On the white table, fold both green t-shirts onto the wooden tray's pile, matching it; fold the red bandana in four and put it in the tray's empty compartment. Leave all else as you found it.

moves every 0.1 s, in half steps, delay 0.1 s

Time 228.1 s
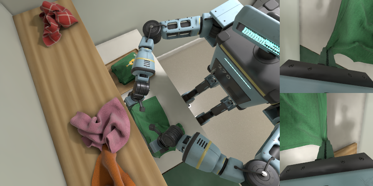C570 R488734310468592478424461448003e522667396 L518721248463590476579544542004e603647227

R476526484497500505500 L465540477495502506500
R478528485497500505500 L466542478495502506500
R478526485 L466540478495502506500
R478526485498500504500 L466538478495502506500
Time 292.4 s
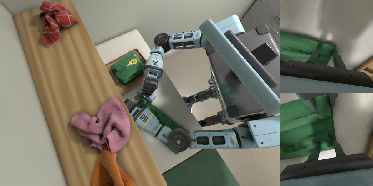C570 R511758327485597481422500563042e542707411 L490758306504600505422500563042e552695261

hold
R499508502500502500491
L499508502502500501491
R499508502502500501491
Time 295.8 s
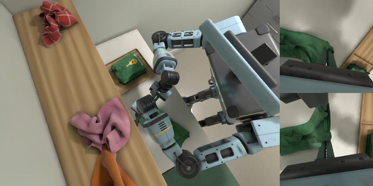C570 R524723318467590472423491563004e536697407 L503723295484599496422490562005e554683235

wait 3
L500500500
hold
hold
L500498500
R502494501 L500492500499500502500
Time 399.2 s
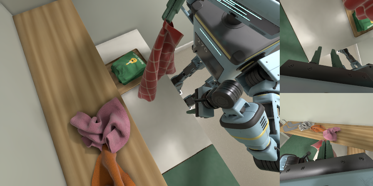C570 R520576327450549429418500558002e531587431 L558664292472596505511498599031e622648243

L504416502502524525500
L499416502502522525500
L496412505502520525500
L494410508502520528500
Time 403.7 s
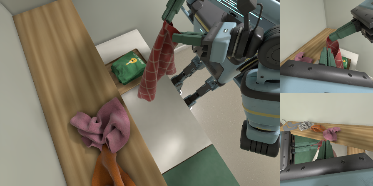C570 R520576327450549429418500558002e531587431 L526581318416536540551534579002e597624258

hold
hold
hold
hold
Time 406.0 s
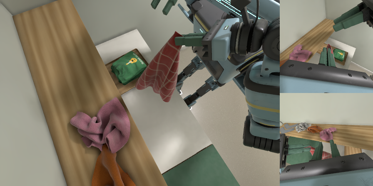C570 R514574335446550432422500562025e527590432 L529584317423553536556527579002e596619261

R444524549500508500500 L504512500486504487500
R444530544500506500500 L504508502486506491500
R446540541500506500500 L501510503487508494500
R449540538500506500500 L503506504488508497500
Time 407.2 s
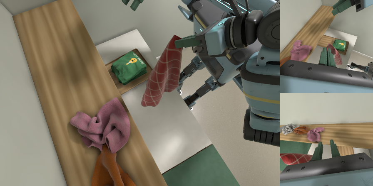C570 R495586351441550437427500569025e515603447 L530588317432567531564532570002e594614265

R500500500 B500502500
B500506500
B499511499
B499517498
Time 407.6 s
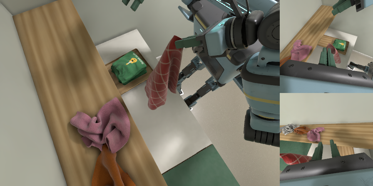C570 R495586350441550437427500569025e516603446 L530588317433567531564532570002e595614264

B499523498
B499528498
B499531497
B499534497
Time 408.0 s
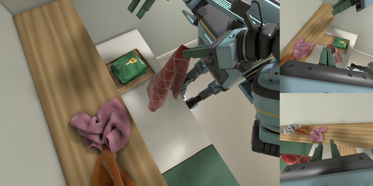C570 R500586341440550438428500569025e521603439 L535588308433567532564532570002e599614256

B498535497
B498536497
B498536497
B499535497
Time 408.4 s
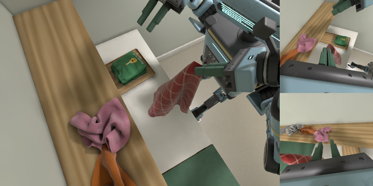C570 R507586329440550438428500570025e528603426 L542588295433567532565532569002e605614243

B499533497
B499530497
B499525498
B499521499
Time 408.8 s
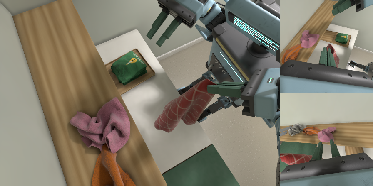C570 R513586317439551439429500570025e535603415 L547588283433567533565532569002e610614231

B499516499
B499510499
hold
hold
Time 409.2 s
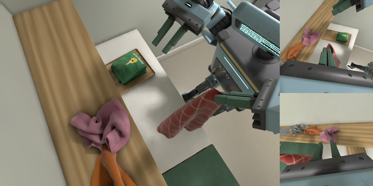C570 R516586312439551439429500571025e539603409 L550588278433567533566532568002e613614224

hold
hold
hold
hold
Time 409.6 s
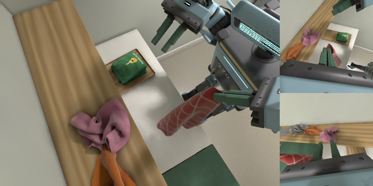C570 R516586313439550439429500571025e539603409 L550588279433567533566532568002e613614224

hold
hold
hold
hold
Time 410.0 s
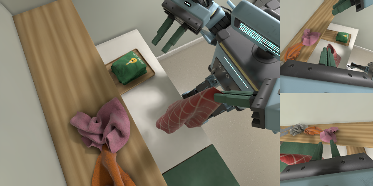C570 R516586313439550439429500571025e539603409 L550588279433567533566532568002e613614224

hold
hold
hold
hold
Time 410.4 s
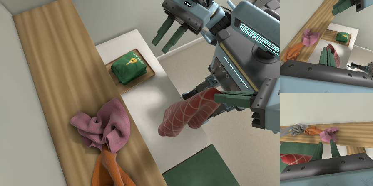C570 R516586313439550439429500571025e539603409 L550588279433567533566532568002e613614224

hold
hold
hold
hold
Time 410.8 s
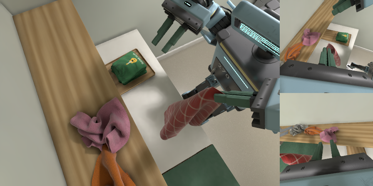C570 R516586313439550439429500571025e539603409 L550588279433567533566532568002e613614224

hold
hold
hold
hold
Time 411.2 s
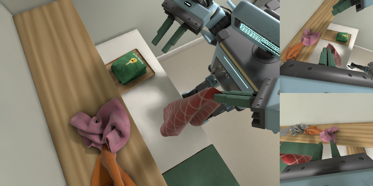C570 R516586313439550439429500571025e539603409 L550588279433567533566532568002e613614224

hold
hold
hold
hold
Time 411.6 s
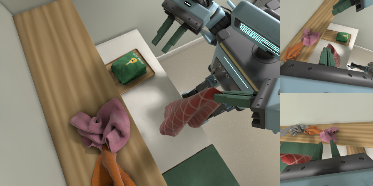C570 R516586313439550439429500571025e539603409 L550588279433567533566532568002e613614224

hold
hold
hold
hold
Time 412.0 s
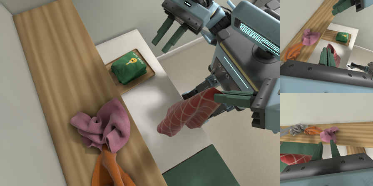C570 R516586313439550439429500571025e539603409 L550588279433567533566532568002e613614224

hold
hold
hold
hold
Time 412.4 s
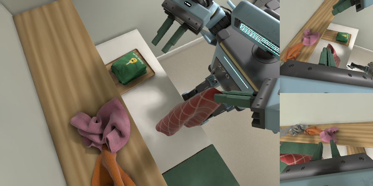C570 R516586313439550439429500571025e539603409 L550588279433567533566532568002e613614224

hold
hold
hold
R492520512500496500519
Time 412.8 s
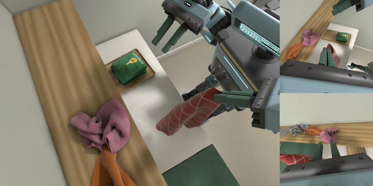C570 R516586313439550439429500571025e539603409 L550588279433567533566532568002e613614224

R484542525500494500500
R475562539500492500500
R473574547500490500500
R473580547500488500500
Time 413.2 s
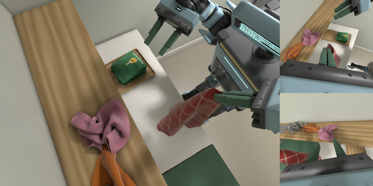C570 R513596319442550436426500567044e536610416 L550588279433567533566532568002e613614224

R477582544500488500500
R479586539501486498500
R484588534501486498500e509558566
R487592527500484500500
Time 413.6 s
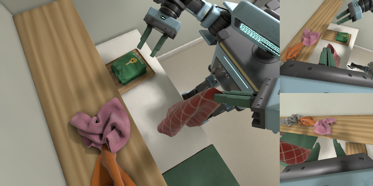C570 R508614328449551431420500560044e534625430 L550588279433567533566532568002e613614224

R493594519499482502500
R499598511497478501500
R505596504496476500500
R511596501496474500500
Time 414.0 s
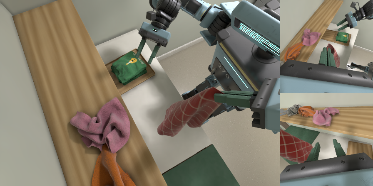C570 R507635332459549423412500547044e537638443 L550588279433567533566532568002e613614224

R517594501495472502500
R522594506492470503500e530538540
R525594507493470501500
R527594508493470501500
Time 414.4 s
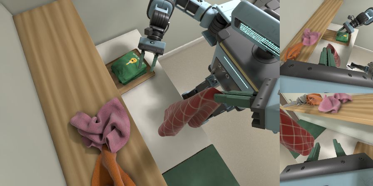C570 R511655332476545414404501528044e542648451 L550588279433567533566532568002e613614224

R529594509493468501500
R531590510492468503500
R532586513492470503500
R526570510495478502500
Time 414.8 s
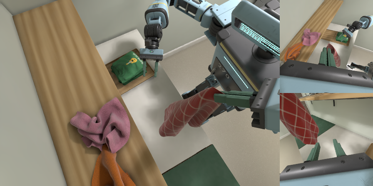C570 R518675334496540408400501505044e547656456 L550588279433567533566532568002e613614224

R519548507496486503500
R510524502497492501500
R504508502
hold
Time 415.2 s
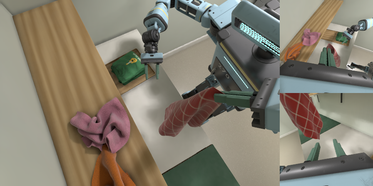C570 R521684336504537407400500496044e549661458 L550588279433567533566532568002e613614224

R500500500
hold
hold
hold
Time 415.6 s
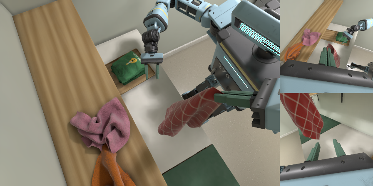C570 R521684336504537407400500495044e549661458 L550588279433567533566532568002e613614224

hold
hold
hold
hold
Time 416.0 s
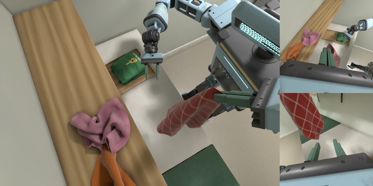C570 R521684336504537407400500495044e549661458 L550588279433567533566532568002e613614224

hold
hold
hold
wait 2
L501500498504494497500
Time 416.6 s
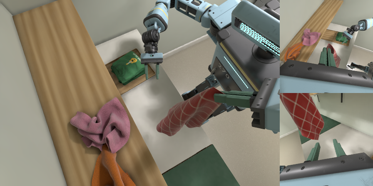C570 R521684336504537407400500495044e549661458 L550588279433567533566532568002e613614224

L501500498506488492500
L502502496510484489500
L502502496510482487500
L502502496511480485500
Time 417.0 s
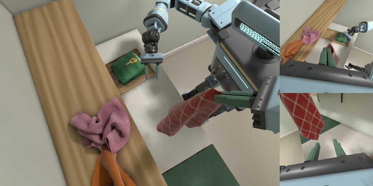C570 R521684336504537407400500495044e549661458 L550588278434569531562525575002e613613225

L504502497511480485500
L502502496511480485500
L502502496513480486500e509484504
L502502496514480484500e516480503
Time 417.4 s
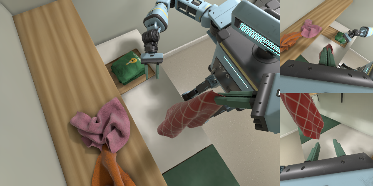C570 R521684336504537407400500495044e549661458 L551588277437573527552513585002e614610226

L504502497514480484500
L504502497511480485500
L502502496511480485500
L502502496511480485500
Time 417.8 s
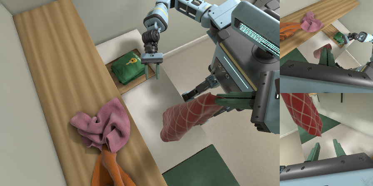C570 R521684336504537407400500495044e549661458 L551589277442577525539499592002e616607227

L502502496511480485500
L502502496511480485500e508486506
L502502496513478486500e518478504
L504502497512478488500
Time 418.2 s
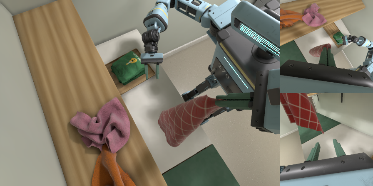C570 R521684336504537407400500495044e549661458 L551589276447581524524487596002e616605229

L504502495510478487500
L503502495511478485500
L502502496511478485500
L502504496510478487500
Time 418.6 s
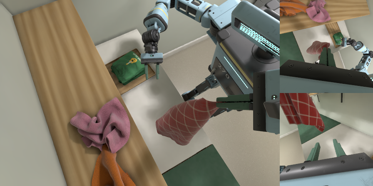C570 R521684336504537407400500495044e549661458 L552590275451584523506477597002e618602230

L502502496508478488500
L502502496508478488500
L502502496508476488500
L502504496508476488500
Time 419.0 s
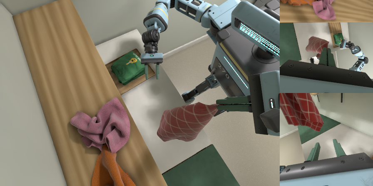C570 R521684336504537407400500495044e549661458 L553590274455587521488471595002e617601232

L502502496508476488500
L503502495508476488500
L503502495507476490500
L503502495507476490500
